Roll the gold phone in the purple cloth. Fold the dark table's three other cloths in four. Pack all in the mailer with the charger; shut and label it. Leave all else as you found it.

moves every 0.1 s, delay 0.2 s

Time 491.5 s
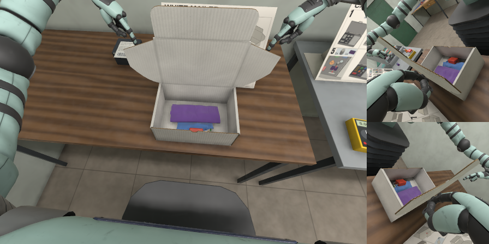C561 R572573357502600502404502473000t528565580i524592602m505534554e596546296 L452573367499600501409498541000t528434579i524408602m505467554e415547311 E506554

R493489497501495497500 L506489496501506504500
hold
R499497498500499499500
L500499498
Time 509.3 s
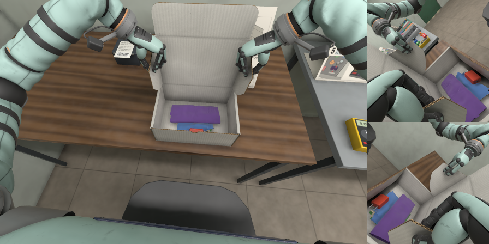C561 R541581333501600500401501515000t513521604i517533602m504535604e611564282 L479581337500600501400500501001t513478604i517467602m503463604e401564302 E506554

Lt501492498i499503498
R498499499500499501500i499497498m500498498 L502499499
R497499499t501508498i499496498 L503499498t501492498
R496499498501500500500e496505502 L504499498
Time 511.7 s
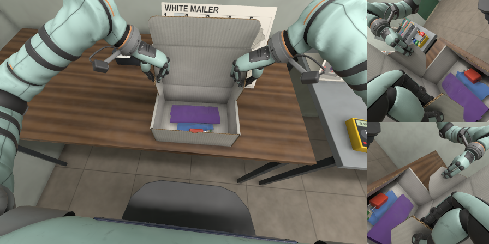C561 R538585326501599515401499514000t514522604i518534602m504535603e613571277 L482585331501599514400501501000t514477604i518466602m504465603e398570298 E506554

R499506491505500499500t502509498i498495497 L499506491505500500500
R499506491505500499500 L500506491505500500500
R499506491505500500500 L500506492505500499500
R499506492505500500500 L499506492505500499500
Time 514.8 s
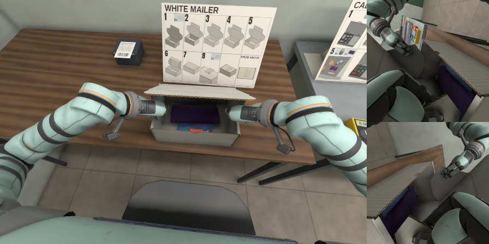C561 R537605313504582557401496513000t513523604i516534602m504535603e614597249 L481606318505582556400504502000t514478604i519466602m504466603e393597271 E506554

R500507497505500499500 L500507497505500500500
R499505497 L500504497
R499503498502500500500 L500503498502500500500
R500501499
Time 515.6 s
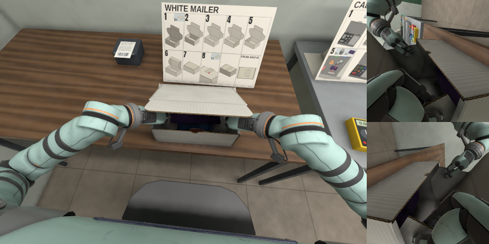C561 R537610312504577564401495512000t513523604i516534602m504535603e612602242 L481610317505577563400504503000t514478604i519466602m504466603e393600265 E506554

R501498498500499500500t500504499i501497499
R503498498499498501500t499500500i500501500
R503498497498498501500t500499500m500501500
R503498497499498501500t500499500i499502501m500502500
R503497497499498501500t501499500i499503501m500503500
R504497497498498501500t501498499i499506501m500505500
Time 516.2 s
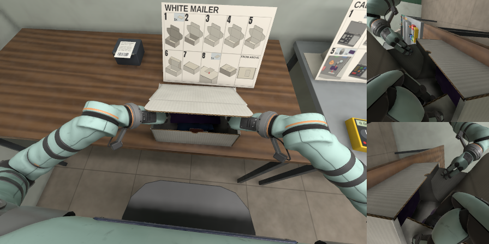C561 R538609311502578562401494510002t513520604i516533602m504535603e614600242 L481610317505577563400504503000t514478604i519466602m504466603e393600265 E506554

R503498498499498501500t500493500i499518502m500515502
R503498498499498501500t500491500i500521503m500518502
Rt500495500i501518502m500514501
Rt500500501i501512500m499510500
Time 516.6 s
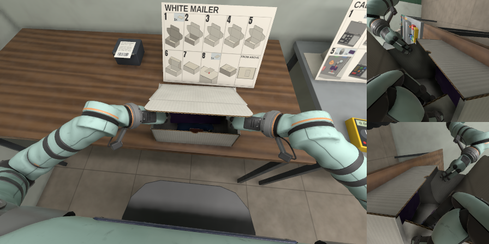C561 R539609311498579561401493507014t513516604i515542605m504545604e617597241 L481610317505577563400504503000t514478604i519466602m504466603e393600265 E506554

Rt500504500i502506500
Rt500505501i502504500
Rt500505500
R500498497499499501500t500504500
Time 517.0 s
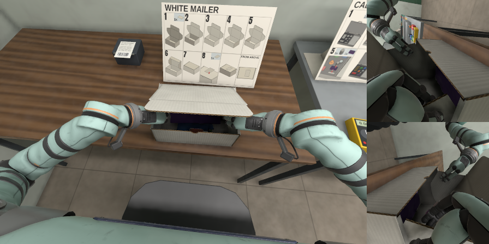C561 R539609311498580560400492506030t513515604i516557605m503558605e617597241 L481610317505577563400504503000t514478604i519466602m504466603e393600265 E506554

R501498495499498503500
R501498493498496505500
R501498490496493506500
R501497488496492507500
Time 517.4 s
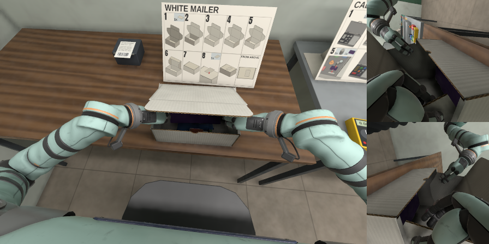C561 R539609309494580559401489504027t513519605i518559605m503558605e619595239 L481610317505577563400504503000t514478604i519466602m504466603e393600265 E506554

R502497487496493508500
R502498485496493508500
R501498483496493508500e505495485
R502497484496493508500e503497486
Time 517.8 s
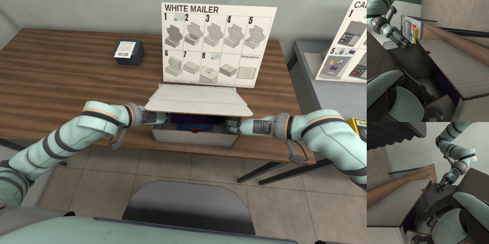C561 R540608304479582553403479494026t513519604i518559605m503558605e623590234 L481610317505577563400504503000t514478604i519466602m504466603e393600265 E506554

R503497487496494507500
R507498492496497504500
R511498495496499501500 Lt502491498
R517497496497500500500
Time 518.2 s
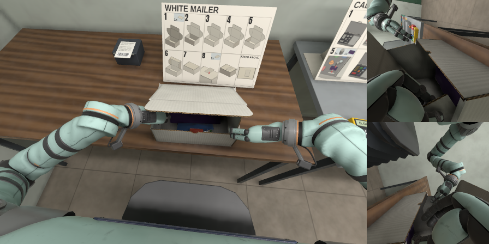C561 R540607298465582545406467487026t513519604i518559605m503558605e624588229 L481610317505577563400504503000t514478604i519466602m504466603e393600266 E506554

R520497497498500499500
R517498498498500499500
R512498499
hold
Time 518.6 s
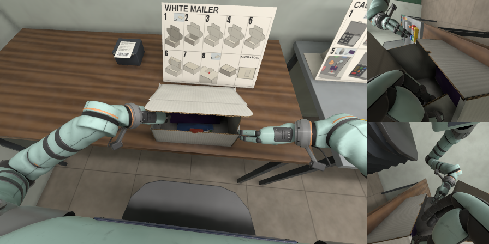C561 R548607296465584541406467488026t513519604i518559605m503558605e627583225 L481610317505577563400504503000t514478604i519466602m504466603e393600266 E506554

hold
R500499500
hold
R500498499499501500500
R501494500498501499500
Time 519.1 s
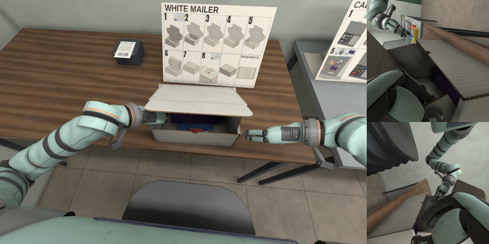C561 R550607297465585541406467488026t513519604i518559605m503558605e628582224 L481610317505577563400504503000t514478604i519466602m504466603e393600266 E506554

R504490501496501498500
R507482503493502496500
R508475505491503494500
R506470506490503493500
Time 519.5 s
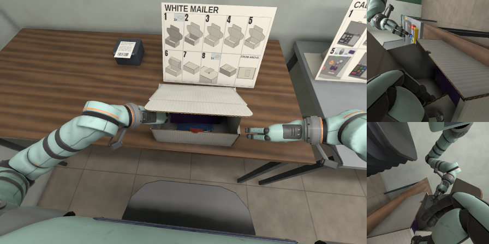C561 R552604297468587537405469492026t513519604i518559605m503558605e630576228 L481610317505577563400504503000t514478604i519466602m504466603e393600266 E506554

R503466506490503493500 L500499499
R501462505492503493500
R500461505493503493500
R499462504494503493500
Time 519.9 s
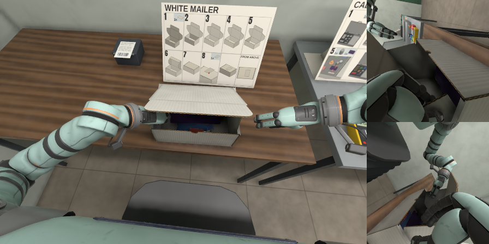C561 R554588300481595524402480501026t513519604i518559605m503558605e634559239 L481610317505577563400504503000t514478604i519466602m504466603e393600265 E506554

R497465504494503493500
R490469503496503494500
R481473502498502494500
R470478501499501494500
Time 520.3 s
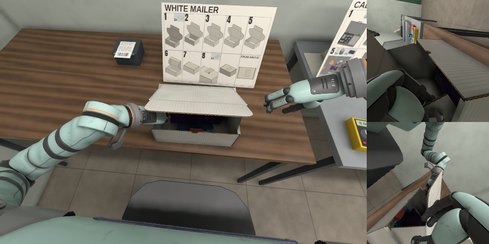C561 R554575301492598516401490506026t513519604i518559605m503558605e633547249 L481610317505577563400504503000t514478604i519466602m504466603e393600265 E506554

R462482501500500495500
R460489500502500497500
R462496500503500498500
R463500501504500499500
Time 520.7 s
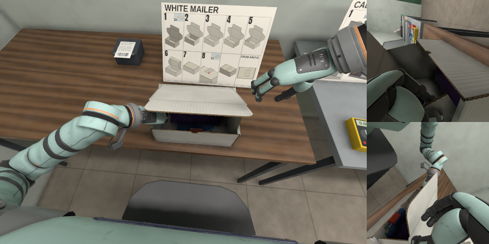C561 R540567302501599515400499508026t513519604i518559605m503558605e625543268 L481610317505577563400504503000t515478604i519466602m504466603e393600265 E506554

R463502501505500500500
R463503501505500501500
R464505500505500501500
R468508497504500501500e474508524
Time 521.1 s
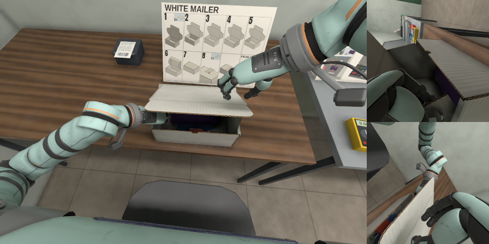C561 R524567303503598521400501508026t513519604i518559605m503558605e613543283 L481610316505577563400504503000t515478604i519466602m504466603e393600265 E506554

R474510494e476512519
R483509493501500501500e484511512
R490507493e492507506
R496504495
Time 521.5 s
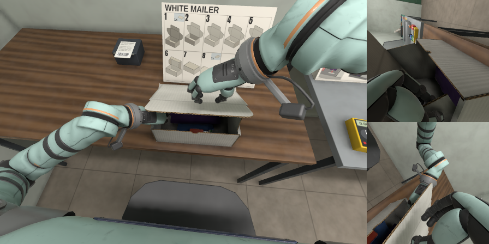C561 R511572302503597525400501508026t513519604i518559605m503558605e603546292 L481610316505577563400504503000t514478604i519466602m504466603e393600265 E506554

hold
hold
hold
hold
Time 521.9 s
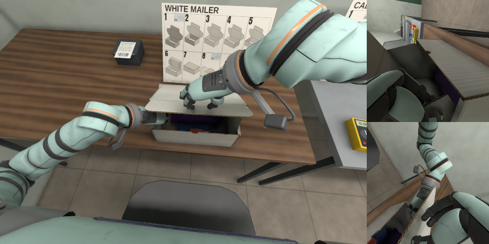C561 R509574301502597525400500508026t513519604i518559605m503558605e602547293 L481610317505577563400504503000t514478604i519466602m504466603e393600265 E506554

hold
R501499499
hold
R501499499
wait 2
L499499498500501499500t501495499i498503499
L497498498499502499500t500499500i500501500
L497497498499502499500t500501500i500499500m500499500
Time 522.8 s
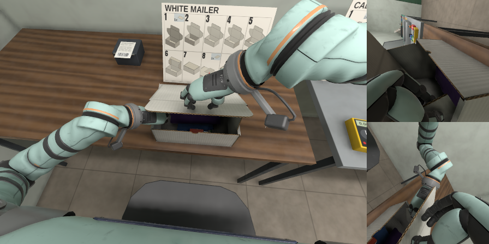C561 R509574301502597525400500508026t513519604i518559605m503558605e603548293 L481610316505577563400505503000t514478604i519466602m504466603e392600265 E506554

L497497498499502499500t500502500i501499500m500498500
L497498498499502499500t500502500i501498501m500497500
L497498498498502499500t501502500i502496501m500496501
L496498498498502499500t500507500i502484501m500486501
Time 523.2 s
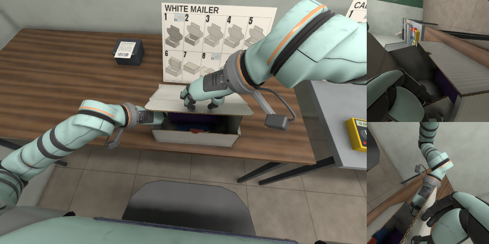C561 R509574301502597525400500508026t513519604i518559605m503558605e603548292 L479609316509578561400506506003t514480604i519465602m504464603e390598264 E506554

L497498498499502499500t499510500i500481502m500482502
L498498498t499506500i500482501m500486500
Lt499501500i499487501m499488501
Lt499496500i498494500
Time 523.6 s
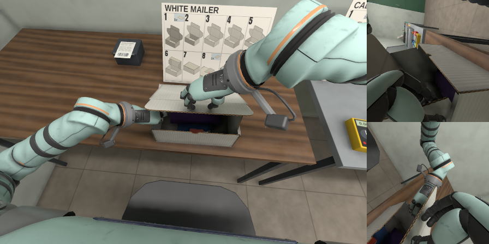C561 R509574301502597525400500508026t513519604i518559605m503558605e603548292 L478609315512580559401508509024t514487604i521451605m504450605e387595263 E506554

Lt499495500i498497500
Lt500495500i498499500
Lt500495500
L500498498500501500500t500496500
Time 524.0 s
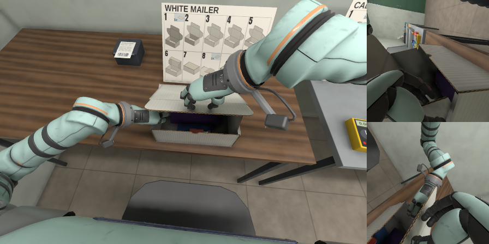C561 R509574301502597525400500508026t513519604i518559605m503558605e603548292 L478609315512580559401508509030t513485604i519442605m503442605e387595263 E506554

L500498497499502499500
L500498495497503497500
L499497491496505495500
L497497489495507494500
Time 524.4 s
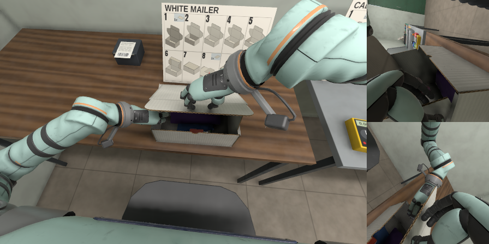C561 R509574301502597525400500508026t513519604i518559605m503558605e603548292 L478609314514580558401509511026t513480604i518442605m503441605e386594263 E506554

L497497488495508493500e489490491
L497497485495508493500e490492489
L497497483495507493500
Ri501500500 L497498483494507493500
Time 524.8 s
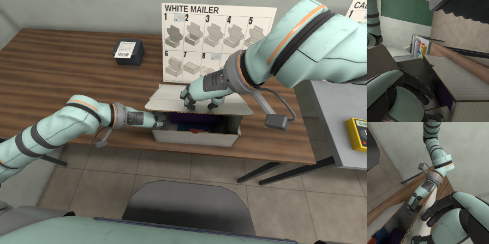C561 R509574301502597525400500508026t513519604i518559605m503558605e603548292 L477608310527582550404520520026t513480604i518442605m503441605e381589259 E506554

L496498486494507493500
L493497492495505495500
L490497497496502498500
L486497499497500500500
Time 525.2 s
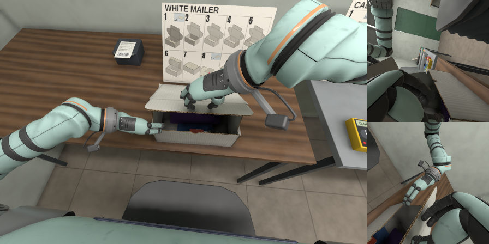C561 R509574301502597525400500508026t513519604i518559605m503558605e603548293 L475608303541583538409532528026t513480604i518442605m503441605e377585254 E506554

L481497499498499501500
Ri499500500 L481497500498500501500
L486498500
L492498500
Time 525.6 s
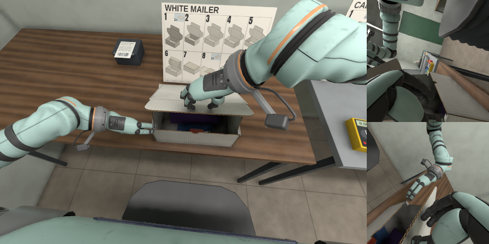C561 R509574301502597525400500508026t513519604i518558605m503558605e603548292 L468607303541584536409533526026t513480604i518442605m503441605e373579250 E506554

hold
hold
hold
hold
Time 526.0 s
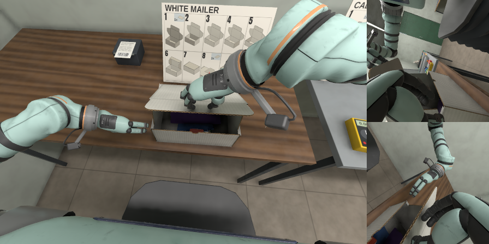C561 R509574301502597525400500508026t513519604i517558605m503558605e603548293 L465607303541584535409533526026t513480604i518442605m503441605e372578249 E506554

hold
L501499499
R501499499
Ri501500500
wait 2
L497498503498499502500t500506500i500494500m500494500
L492496507496498503500t500511500i500488500m500488500
L484493514494498505500t500516500i500483500m500484500
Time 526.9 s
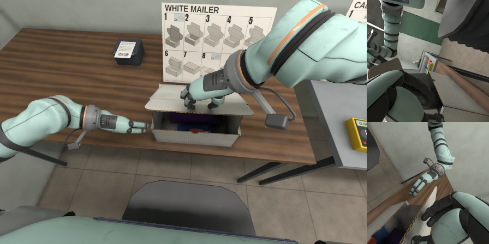C561 R510574301502597525400500508026t513519604i518559605m503558605e603548292 L465607303540585534409533526026t513480604i518442605m503441605e372577250 E506554

L480490522492498507500t500518500i500483500m500483500
L484491528491497508500
L491494532491497508500
Ri499500500 L498496536491498508500
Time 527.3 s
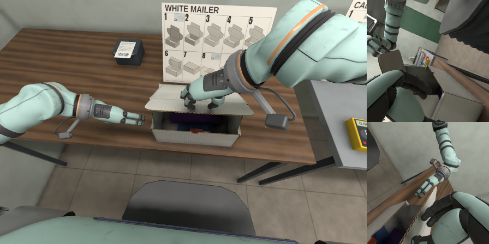C561 R510574301502597525400500508026t513519604i518558605m503558605e603548293 L458604311532591526406527520061t513497605i518423606m503424606e371569258 E506554

L502497540492498507500
L504498543493498506500
L506498543493497506500
L507498541492497507500
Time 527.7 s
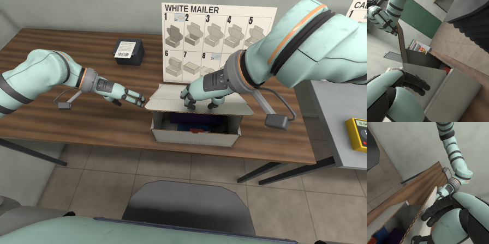C561 R510574301502597525400500508026t513519604i517558605m503558605e603548292 L456604328521597514403519514070t513502604i518420606m503420605e378568276 E506554

L508498539492498507500
Ri501500500 L509498534493498506500
L512499530493498506500
L520500526493498506500
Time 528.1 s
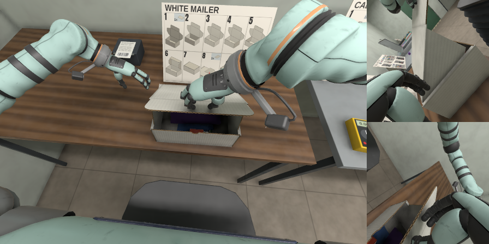C561 R510574301502597525400500508026t513519604i517558605m503558605e603547292 L459604347510599500401510508070t513502604i518420606m503420605e391567292 E506554

L529501523494499505500
Ri500501500 L538503520494499505500
L543504516493498505500
L543505510494498504500
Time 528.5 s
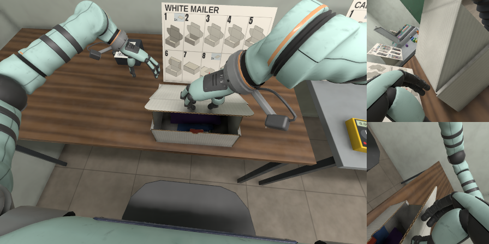C561 R510574301502597525400500508026t513519604i518558605m503558605e603547292 L468604357503599490400504506070t513502604i518420606m503420605e408565306 E506554

L542506503495499503500
L542507498497499501500
L542508496498498500500
L539510494497498501500
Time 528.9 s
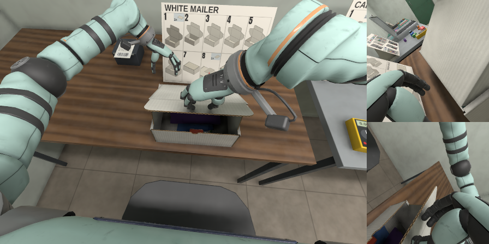C561 R509574301502597525400500508027t513519604i518559605m503558605e602547292 L488608361498598480400499503070t513502604i518420606m503420605e427565312 E506554

L535511493497499501500
Ri500499500 L527515490499499500500
L519518486
L511515487
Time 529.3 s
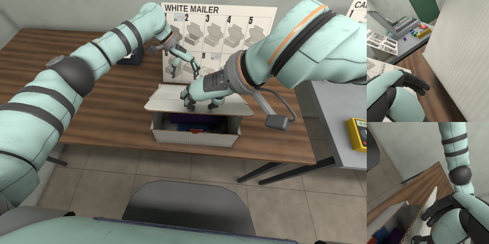C561 R509574301502597525400500508027t513519604i518559605m503558605e602547292 L503612359497597475400498502070t513502604i518420606m503420605e439567313 E506554

L505509490500500499500
L501504494
hold
hold
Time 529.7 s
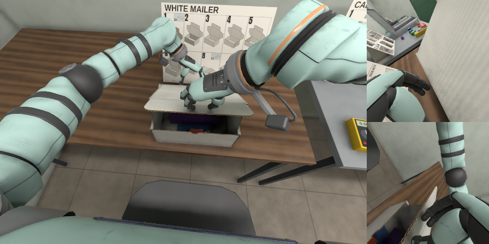C561 R509574301502597525400500508026t513519604i518558605m503558605e602547292 L507619355498597475400498501070t513502604i518420606m503420605e439571312 E506554

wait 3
Ri500500501 L499498499
hold
hold
Ri500501500
hold
hold
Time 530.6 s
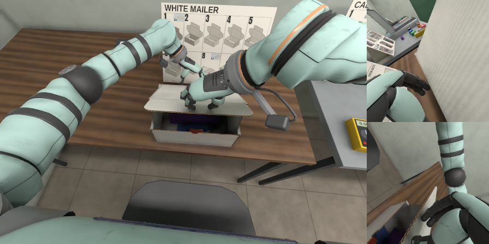C561 R509574301502597525400500508026t513519604i518558606m503558605e602547292 L507619355498597475400498501070t513502604i518420606m503420605e439571312 E506554

R499499498 L499498498
R499500496 L499498497
R498501494i501501499 L500498496
R497503493501500500500 L500498496
R498504493 L499498497501500500500
R499505494
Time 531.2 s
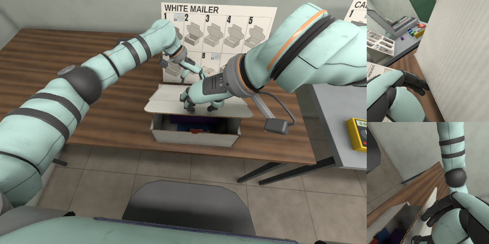C561 R509575299502597526400500508026t513519604i518558605m503558605e602548292 L507619354498597475400498501070t513502604i518420606m503420605e438571312 E506554

R499506495 L500498498
R499507495
R499507496i500501501 Li500499500
R499507497
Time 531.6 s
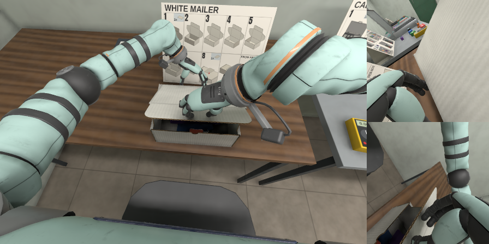C561 R509578297502597526400500508026t513519604i518559605m503558605e602550292 L507619354498597476400498501070t512502604i518420606m503420605e437571312 E506554

R499507497
R500507497i499500500
R500507498
R500508499
